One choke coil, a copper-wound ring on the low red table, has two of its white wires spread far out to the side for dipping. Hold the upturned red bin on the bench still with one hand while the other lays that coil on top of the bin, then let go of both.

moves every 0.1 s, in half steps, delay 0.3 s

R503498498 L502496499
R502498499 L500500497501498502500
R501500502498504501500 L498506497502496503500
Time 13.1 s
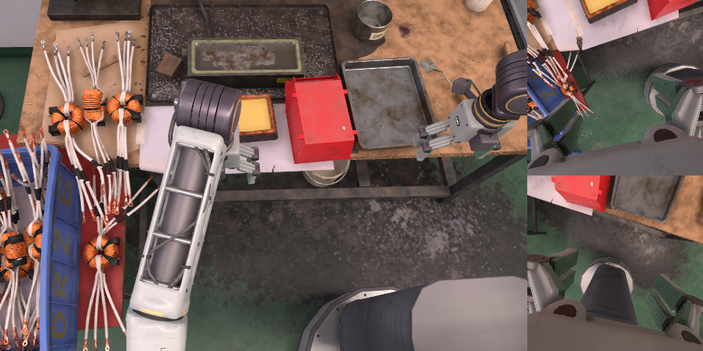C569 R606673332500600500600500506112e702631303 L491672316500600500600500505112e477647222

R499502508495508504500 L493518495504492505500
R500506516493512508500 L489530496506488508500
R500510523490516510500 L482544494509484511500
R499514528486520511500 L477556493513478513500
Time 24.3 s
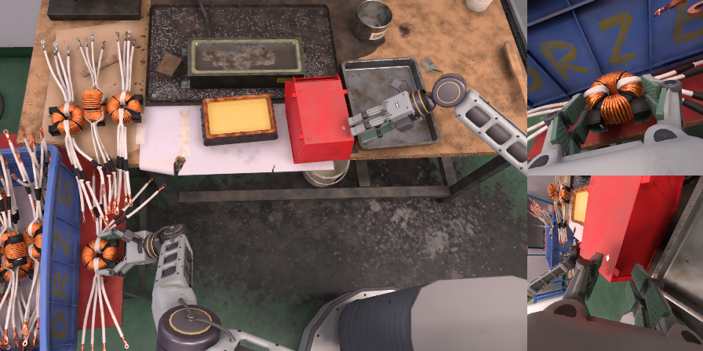C569 R582727372428568490568573508050e692692302 L409780296409541491491500600089e481678240

R495506497
R498502497
hold
hold
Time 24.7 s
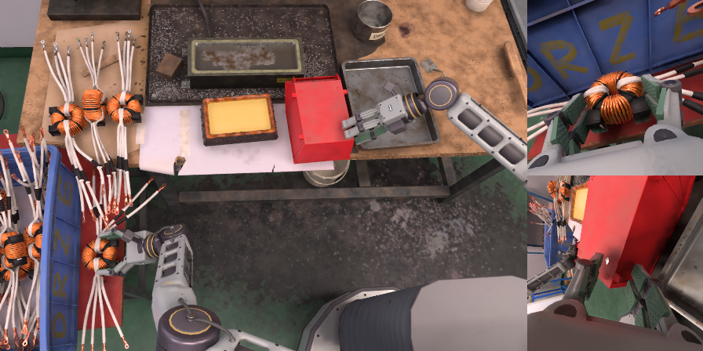C569 R579730371427568490567573509050e689693302 L410780296409541491491500600089e481678240

R502496496500500500475
hold
hold
hold
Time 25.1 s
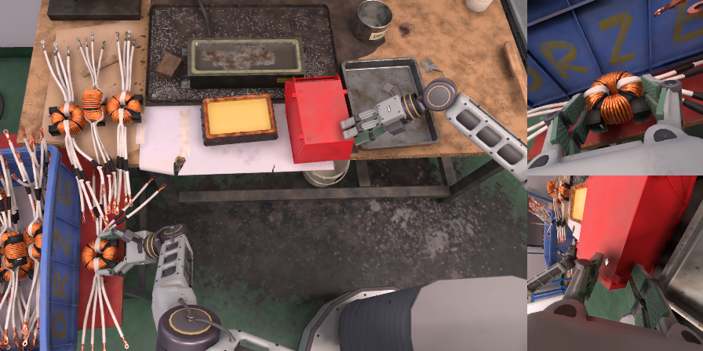C569 R578731371427568490567573509050e688693302 L410780296409541491491500600089e481678240

hold
hold
R503502498500500500496 L507492492500502503500
L512492483500506503500
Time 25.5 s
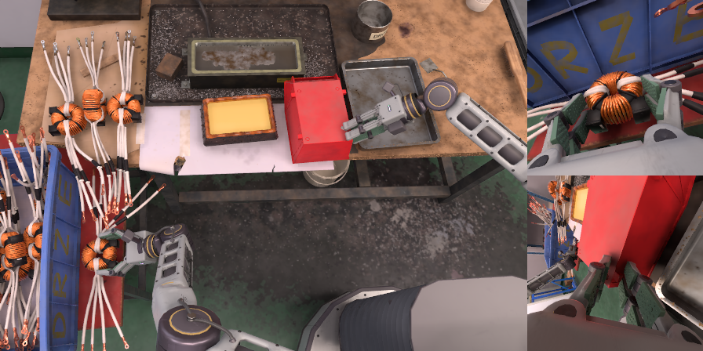C569 R578730371427568490567573509025e688693302 L410780296409541491491500600089e481678240

L522492467500512500500
R500504497499500498500 L533490454500518500500
L545488441500524500500
L555484434500528500500
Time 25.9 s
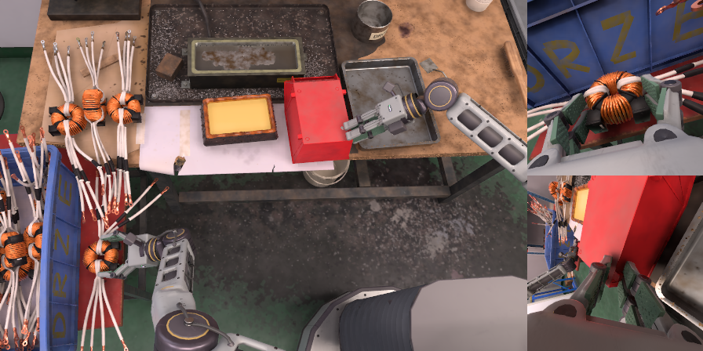C569 R578730371427568491567574510022e689694302 L411780294409540495494500600089e481677238

L564478432498532501500
L570472437498536501500
L573464447500536500500
L573456460501534502500
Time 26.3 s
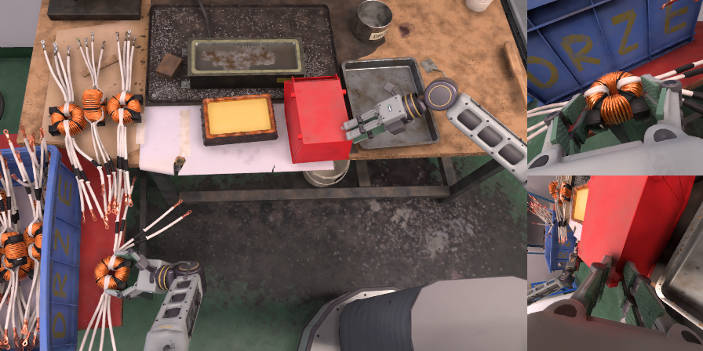C569 R578730371427568490567574509022e688693302 L421778281410541514515500599089e476670221

L573448476501534502500
L575440489500536500500
R503504498 L575432505501536502500
L572426517501536502500
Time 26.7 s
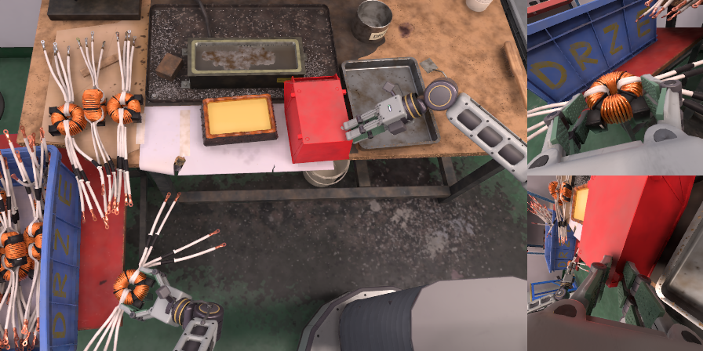C569 R578730371427568490567574509022e688693302 L437771271417541538542500591089e476661201

L571422528501538502500
L568418535501538502500
L566416542501536502500
L561416549501536502500
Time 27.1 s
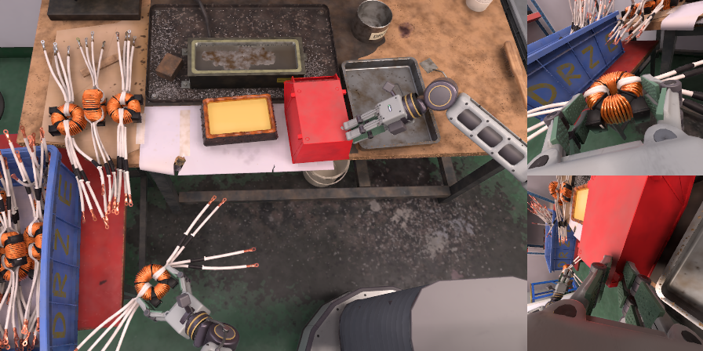C569 R578730371427568490567574509022e688693302 L453757273431541560566500576089e480650186

L558418551501538502500
L555418556503538500500
L553422560503536500500e519490472
L551426564501536502500e513502477
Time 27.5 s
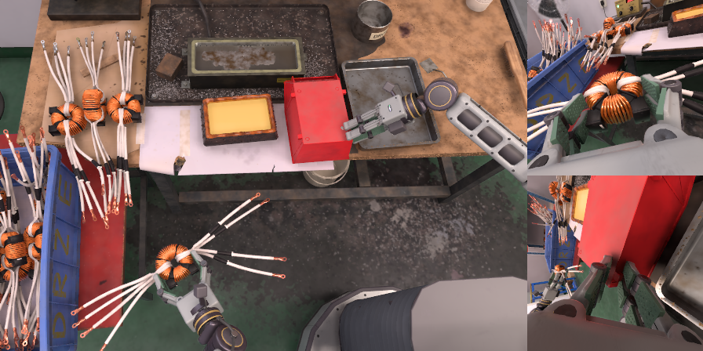C569 R578730371427568490567574509022e688693302 L466740282451541577584501554089e486640175

L547428570501538502500e503506495
L545432574503538500500e494512505
L545438579503536500500
L544442585503536500500
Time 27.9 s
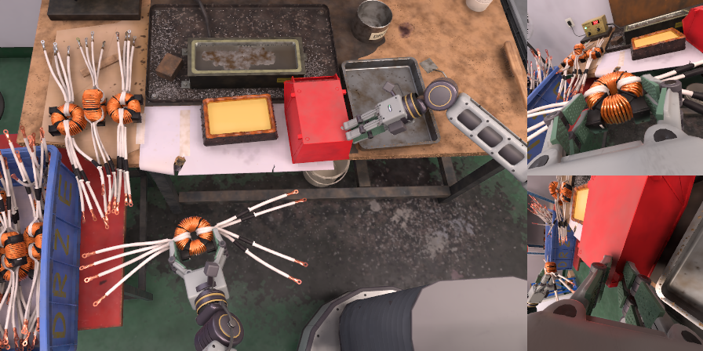C569 R578730371427568490567574509022e688693302 L477725296475542587596501528089e491636169

L541448587503536500500
L540452590501536502500
L543458593501536502500
L544464595502536499500
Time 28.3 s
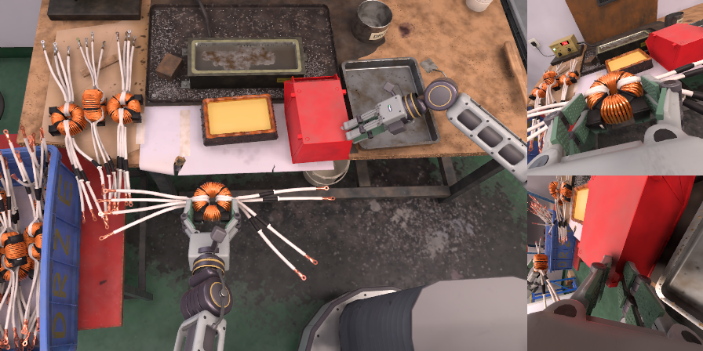C569 R578730371427568490567574509022e688693302 L487714314501542591600500499088e488640172

L543468596502536499500
L544470595503534500500
L549474594503534500500
L550478590503536500500
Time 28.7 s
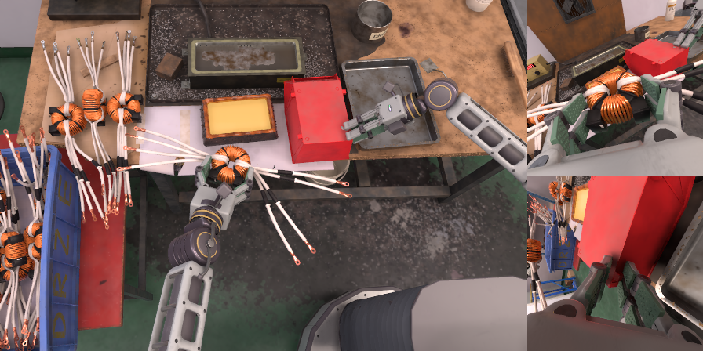C569 R578730371427568490567574509022e688693302 L495707335527542587596500470088e480653185

L552482586502536499500
L554488582502534499500
L559494575503534500500e513508620
L564498569503534500500
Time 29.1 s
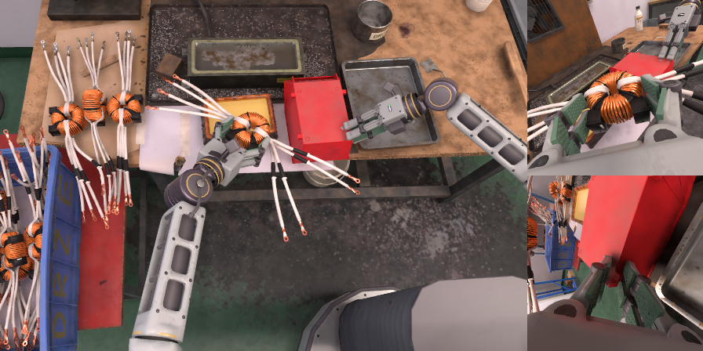C569 R578730371427568490567574509022e688693302 L506703356551542575583500444088e475660210

L568498561502532499500
L574506552500534500500
L579512545502534499500
L582518540502534499500
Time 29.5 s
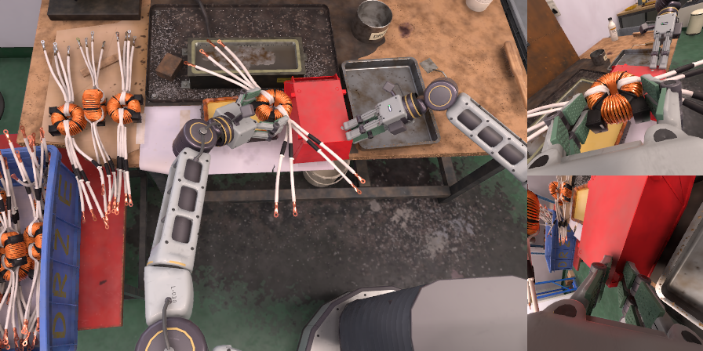C569 R578730371427568490567574509022e689693302 L519704373570542558564500423088e478662236

L586524532502534499500
L585530524500532500500
L574538516500526500500
L555538508500518500500
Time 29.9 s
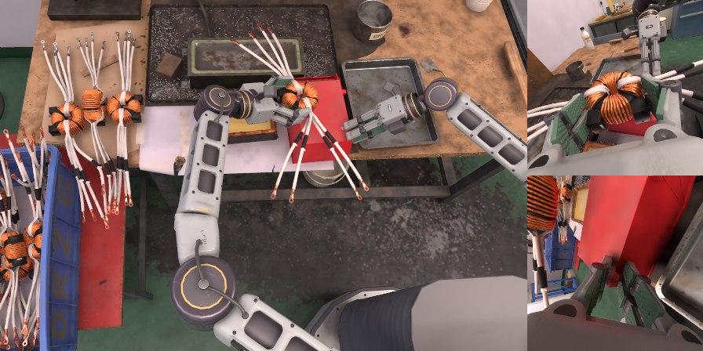C569 R578730371427568490567574509022e689693302 L536708383583541537540500408088e489666259

L532534502502510499500
L514526499502504499500
L503518498
L503508498
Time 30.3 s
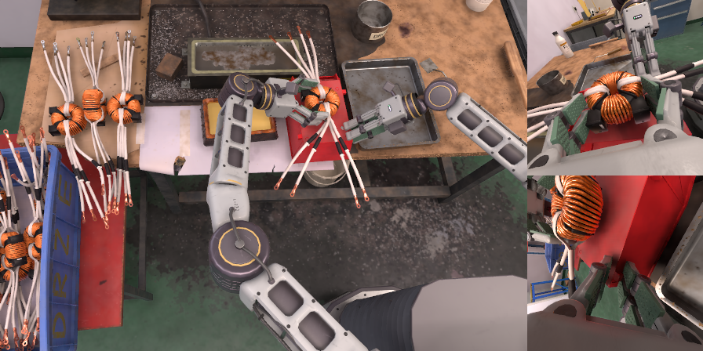C569 R578730371427568490567574509022e689693302 L551718387589542520522500402088e502671275

hold
R500504497 L503504498
hold
hold
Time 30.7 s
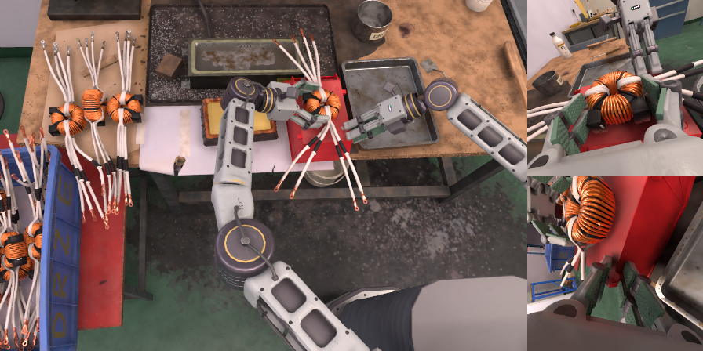C569 R578730371427568490567574509022e689693302 L552722387589540520521501402088e504674277

L502500499
L503500498496500501521
hold
L503500498498500501500
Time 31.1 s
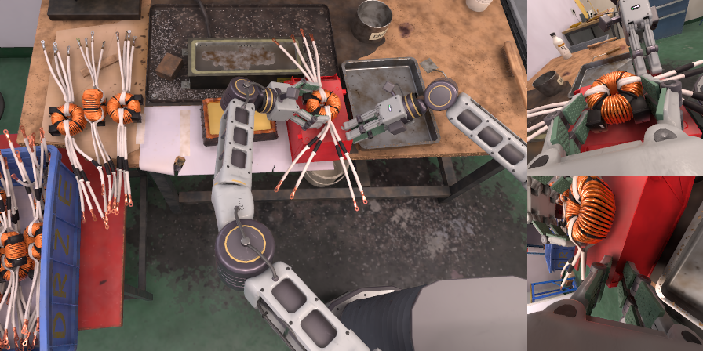C569 R578730371427568490567574509022e688693302 L552722387589540520521501402088e504674277

R503504498
hold
L495494497
L488488494
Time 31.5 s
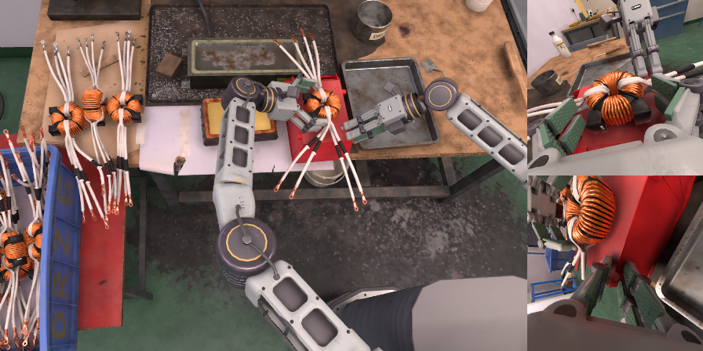C569 R578730371427568490567574509022e688693302 L552722387589541519521500402109e505674277

L473476491
L460466488
L446458486
L439454484
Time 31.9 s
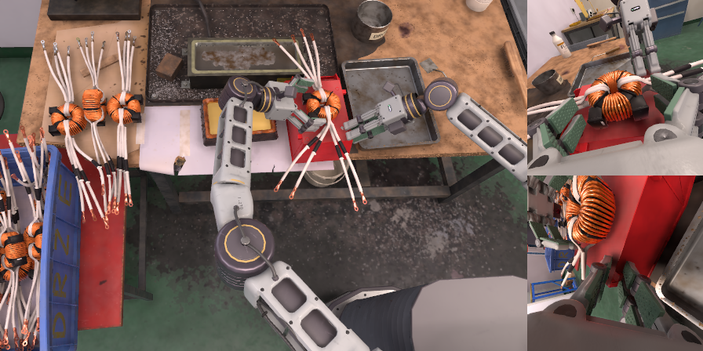C569 R578730371427568490567574509022e688693302 L550721386589541519521500402110e504674277

R500504497 L442456485
R503502498499500498528 L454462487
R506498498 L471472492
R509490498 L483484495
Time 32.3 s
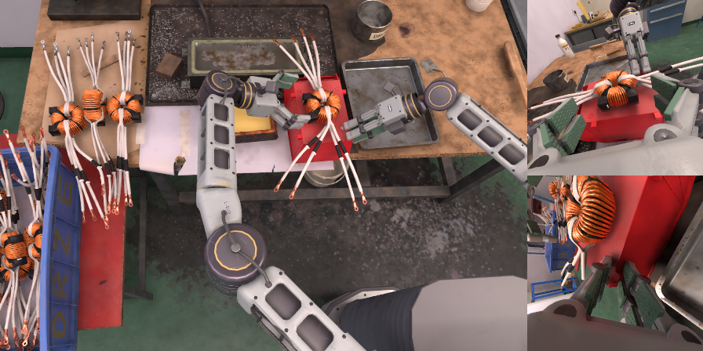C569 R578730371427568490567574509022e689693302 L537712384589541519521500402110e500671274

R517472499 L493490495
R526460500e516482508
R532448502
R535442503
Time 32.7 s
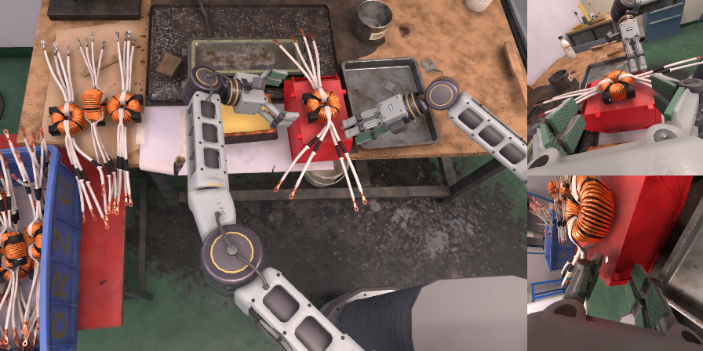C569 R579729371427568490567573509050e689693302 L531708383589541519521500402110e499669273

R532448502
R527456502
R518468501
R513480500
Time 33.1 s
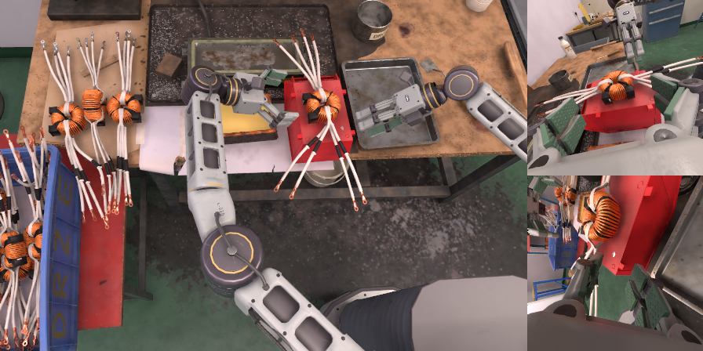C569 R586718372427568490568573509050e695690303 L531708382589541519521500402110e499668273

R506490498
hold
hold
hold
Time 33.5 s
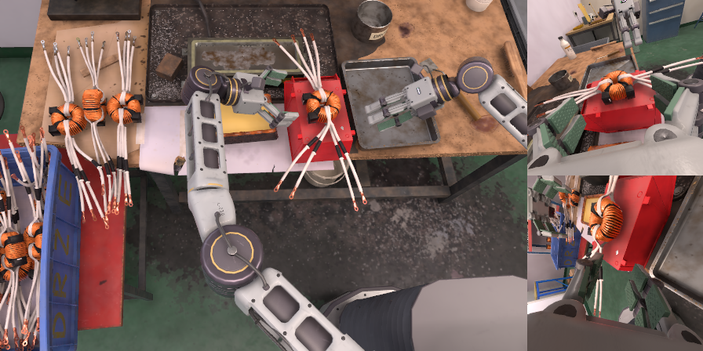C569 R590713373427568490568573509050e698688304 L531708382589541519521500402110e499668273

hold
hold
L505496496
hold
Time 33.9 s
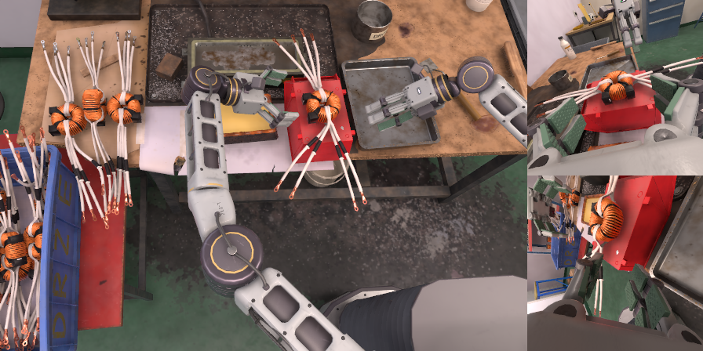C569 R590713373427568490568573509050e699687304 L531708382589541519521500402110e499668273

L502496496
hold
hold
hold
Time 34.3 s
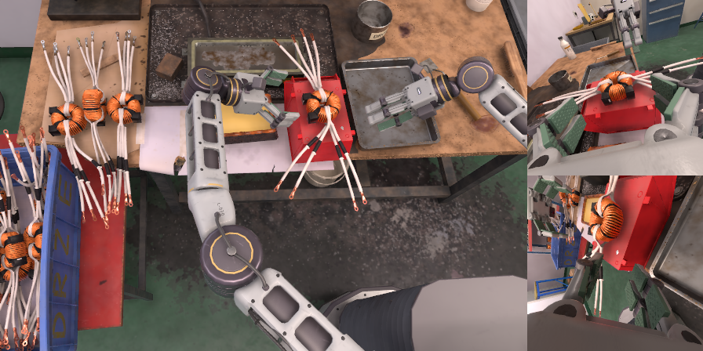C569 R590713373427568490567573509050e698688304 L531708382589541519521500402110e499668273

hold
hold
hold
hold
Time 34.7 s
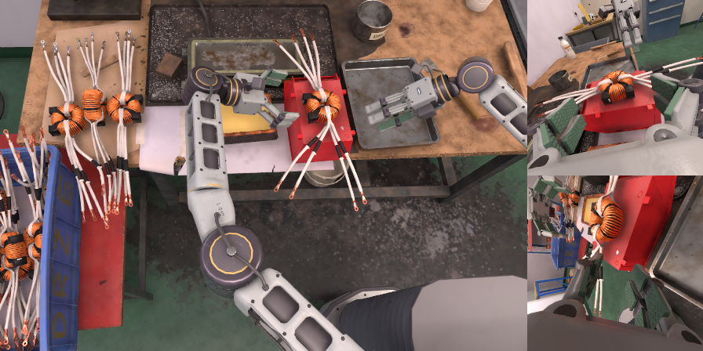C569 R590713373427568490567573509050e698688304 L531708382589541519521500402110e499668272

hold
hold
hold
hold
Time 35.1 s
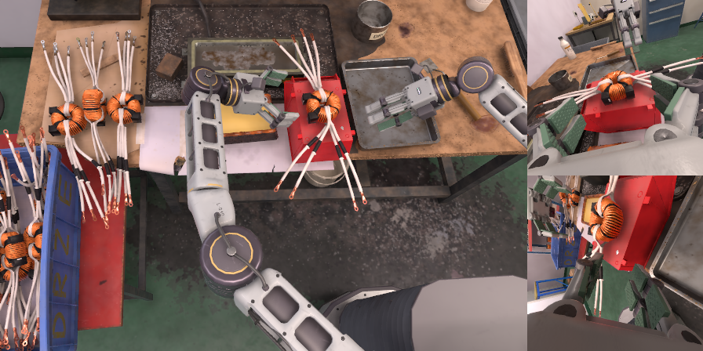C569 R590713373427568490567573509050e698688304 L531708382589541519521500402110e499668272

hold
hold
hold
hold
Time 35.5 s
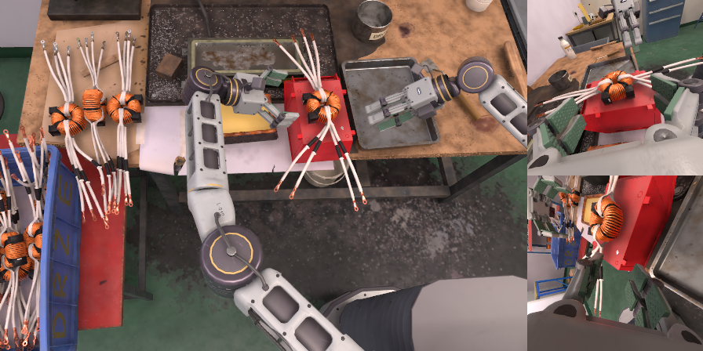C569 R590713373427568490567573509050e698688304 L531708382589541519521500402110e499668272

hold
hold
hold
hold
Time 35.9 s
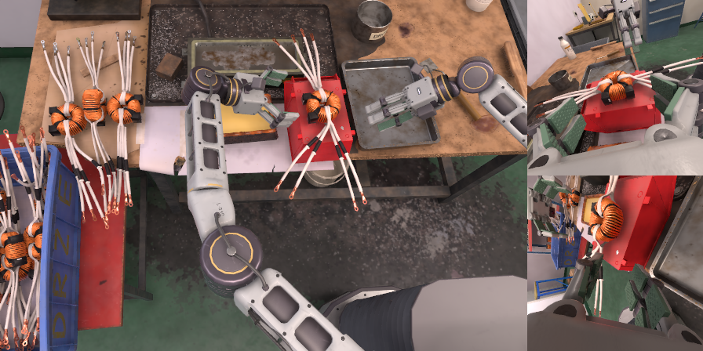C569 R590713373427568490567573509050e698688304 L531708382589541519521500402110e499668272

done
